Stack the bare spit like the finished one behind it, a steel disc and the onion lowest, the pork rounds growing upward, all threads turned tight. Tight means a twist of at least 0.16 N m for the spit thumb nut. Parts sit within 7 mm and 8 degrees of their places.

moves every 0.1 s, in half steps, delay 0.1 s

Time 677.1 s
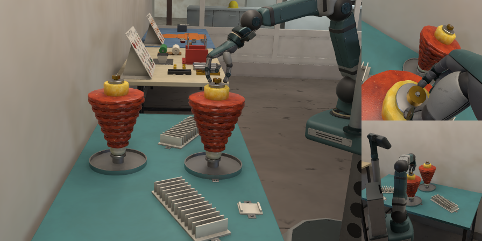C518 R536583621500597474400500502024t515520624i515574625m506544574e649523664

R516438506t500495500
R532434512t500495500i500505500
R564440524t500496500i500503500
R591450536t500496500i500504500
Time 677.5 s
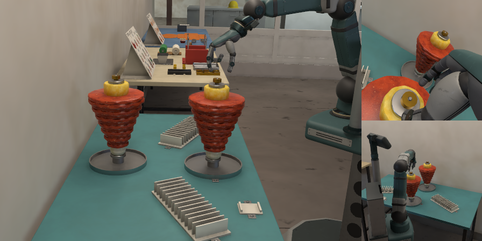C518 R539572622499597474400500502032t515514624i515579625m506544574e653522666

R606458540
R603464540502500499500t500497500i500503500
R583474531
R559482521
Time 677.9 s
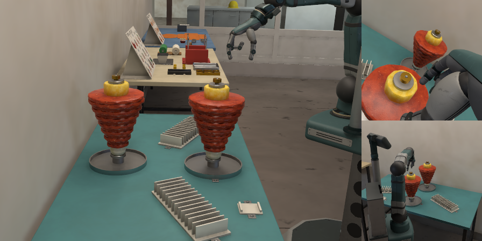C518 R561562630499597474400499502039t515510624i515584625m506544574e676518673

R531490511
hold
hold
hold
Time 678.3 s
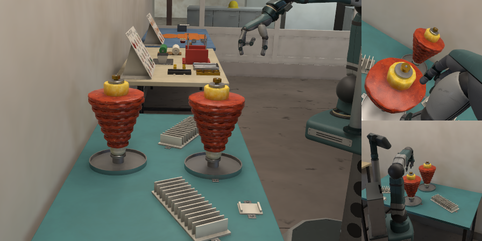C518 R566560632499597475400500502039t515510624i515584625m506544574e680518675

hold
hold
hold
hold
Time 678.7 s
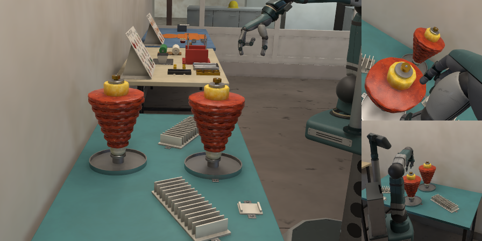C518 R566561632499597475400500502039t515510624i515584625m506544574e680518674

hold
hold
hold
hold
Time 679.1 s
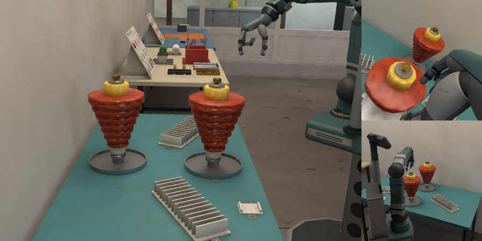C518 R566561632500597475400500502039t515510624i515584625m506544574e680518674

done
